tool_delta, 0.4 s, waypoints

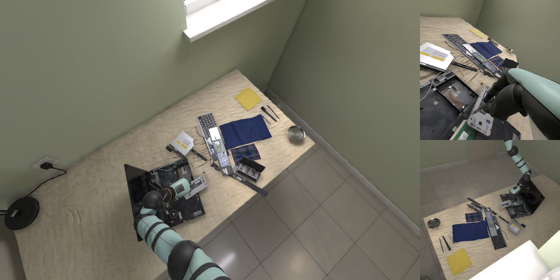R -141 899 112, -3 100 7, 86 -1 52, 0, tips 15 38 124, 21 53 126, 5 51 125, -12 43 55, -28 40 51. Base. Camera 1777, 0 93 38, 100 0 0

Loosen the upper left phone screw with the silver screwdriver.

R499501501t501511497i499491497m500497499r500499501l500500500 B500500500
